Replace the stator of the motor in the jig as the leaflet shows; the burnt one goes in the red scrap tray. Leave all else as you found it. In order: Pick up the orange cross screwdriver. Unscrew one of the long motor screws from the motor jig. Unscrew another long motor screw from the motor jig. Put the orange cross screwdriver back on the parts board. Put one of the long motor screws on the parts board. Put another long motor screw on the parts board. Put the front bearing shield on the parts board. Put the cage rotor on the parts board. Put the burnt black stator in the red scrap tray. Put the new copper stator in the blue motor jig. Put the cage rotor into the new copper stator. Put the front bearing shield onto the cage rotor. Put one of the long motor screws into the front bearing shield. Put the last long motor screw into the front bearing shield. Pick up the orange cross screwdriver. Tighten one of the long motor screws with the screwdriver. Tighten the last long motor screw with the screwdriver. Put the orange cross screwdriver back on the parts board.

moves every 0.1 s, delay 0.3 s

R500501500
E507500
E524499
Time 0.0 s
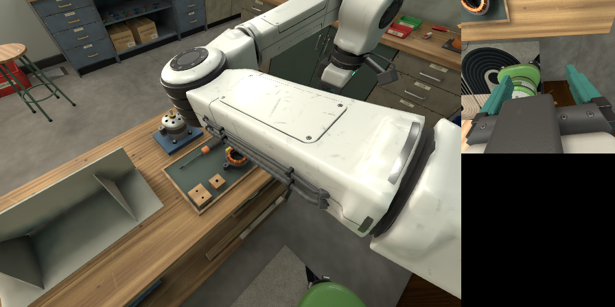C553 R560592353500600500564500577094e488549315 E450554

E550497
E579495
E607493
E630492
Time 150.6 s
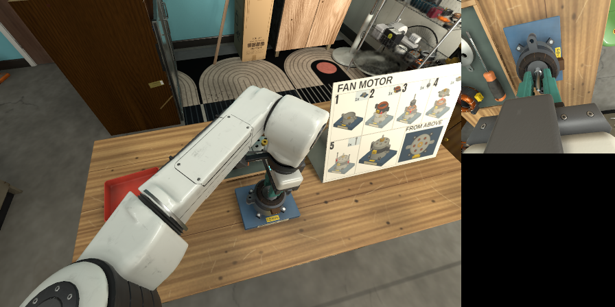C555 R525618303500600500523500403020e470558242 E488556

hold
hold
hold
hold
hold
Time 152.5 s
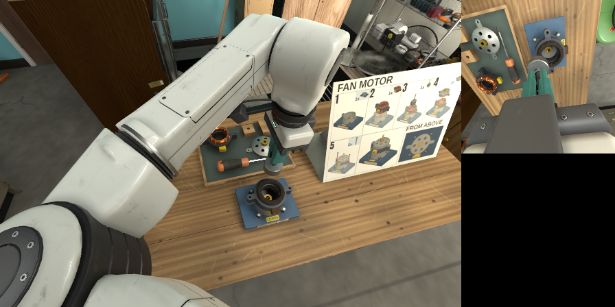C555 R524596317500600499523499403008e472545256 E488556

R496511555e525498535
R496511555e528498535
R496512554e531498535
R496512555e536498536
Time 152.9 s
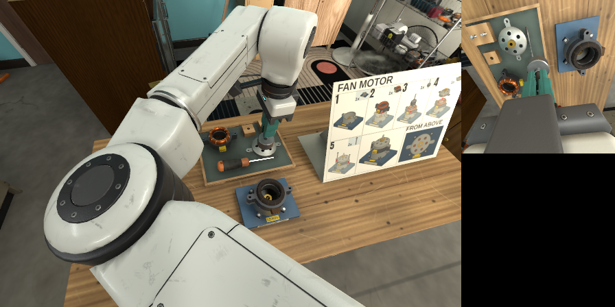C555 R523601339501600499524499403008e481545271 E488556

R495512552e539498535
R497516538
R498519522
R499517510
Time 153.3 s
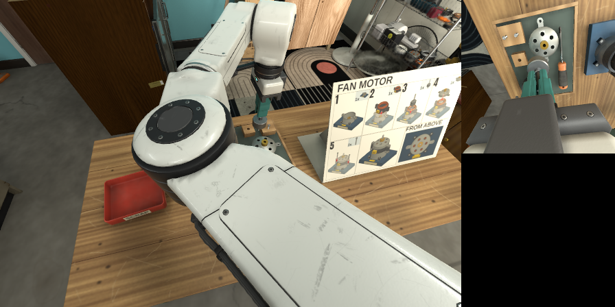C555 R521606359501600499524499403008e492545282 E488556

R499511503
R499505500
hold
hold
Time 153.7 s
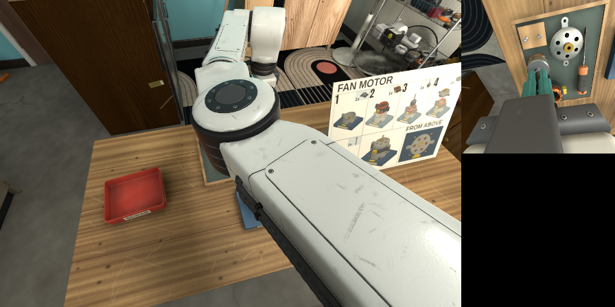C555 R520613371500600500524499403008e502546290 E488556

hold
R499499500
R497500499
R496501498
R495501498
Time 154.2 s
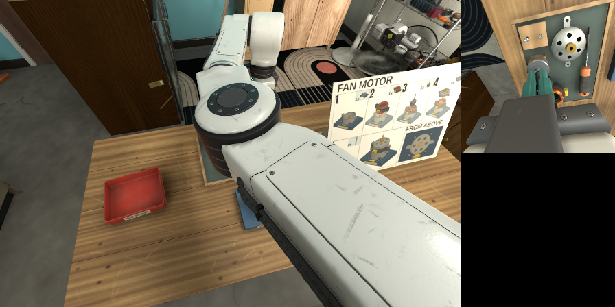C555 R520615371500600500524500403008e503547290 E488556

R495501499
R494501499
R495501498
R495501498500499500500
